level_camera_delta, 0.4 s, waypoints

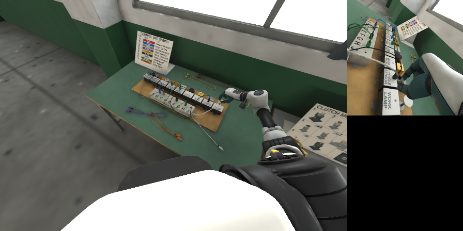R 326 616 515, -26 94 21, -59 -33 74, 1, tips 17 36 124, 16 59 126, 6 45 63, -10 43 56, -22 42 51. Base. Head -12 57. Camera 781, 0 84 54, 100 0 0

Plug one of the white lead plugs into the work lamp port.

R537543501486533505499t501516494i503483494m500500501r500500500l500500500 B500500500
